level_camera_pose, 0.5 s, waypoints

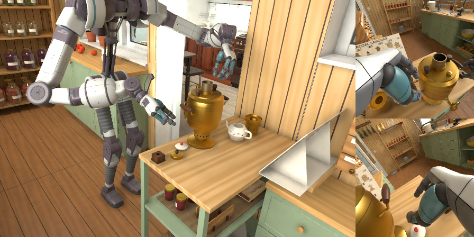R 1 539 1114, 82 57 0, 1 0 -100, 28, tips 21 25 153, 22 91 154, 9 55 93. L 231 374 1334, -38 90 -20, -47 0 88, 31, tips 21 -32 154, 34 -84 155, 9 -84 155. Base. Camera 708, 2 43 90, 100 -5 0
R500635529582557500501500400028t500500500i500500500m500500500 L558594584462590480453500588031t500500500i500500500m500500500 B500500500

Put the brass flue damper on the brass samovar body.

R501662513581557510512500401028 L558594584462590480453499588031
